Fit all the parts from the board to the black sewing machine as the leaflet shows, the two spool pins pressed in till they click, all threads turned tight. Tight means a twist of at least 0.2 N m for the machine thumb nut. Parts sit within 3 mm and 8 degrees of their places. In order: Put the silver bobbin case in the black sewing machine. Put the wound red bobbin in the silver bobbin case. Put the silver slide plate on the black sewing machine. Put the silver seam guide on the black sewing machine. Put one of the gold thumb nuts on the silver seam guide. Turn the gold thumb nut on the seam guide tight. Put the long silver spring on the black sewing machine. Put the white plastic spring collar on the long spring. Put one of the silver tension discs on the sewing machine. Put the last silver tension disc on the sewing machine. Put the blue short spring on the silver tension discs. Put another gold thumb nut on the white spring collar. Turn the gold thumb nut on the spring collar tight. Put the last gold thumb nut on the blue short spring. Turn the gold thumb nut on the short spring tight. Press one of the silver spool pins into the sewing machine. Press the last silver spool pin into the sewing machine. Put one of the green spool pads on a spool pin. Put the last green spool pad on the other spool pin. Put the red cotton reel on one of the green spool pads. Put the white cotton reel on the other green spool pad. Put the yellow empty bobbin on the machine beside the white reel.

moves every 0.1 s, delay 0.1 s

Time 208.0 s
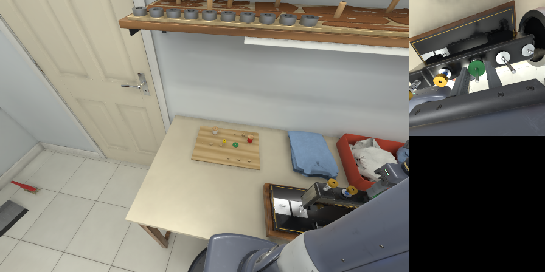C548 R632627305500600500599500484032e567529267

R499508500
R499502500
R500500500500500500504
hold
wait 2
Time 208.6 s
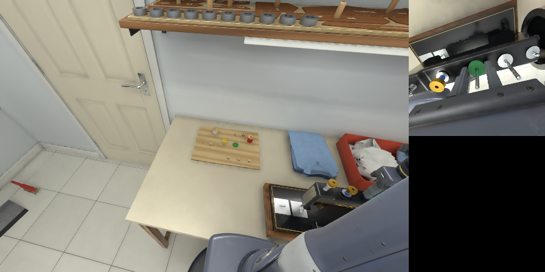C548 R632630305500600500599500484032e568529268

R500500500500500500510
R500500500500500500507
hold
hold
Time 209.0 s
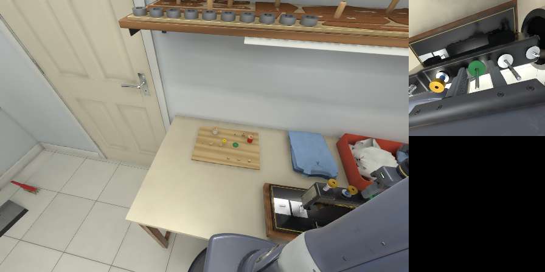C548 R632630305500600500599500484041e569529268

R499494501
R498484505
R493481516
R484488530
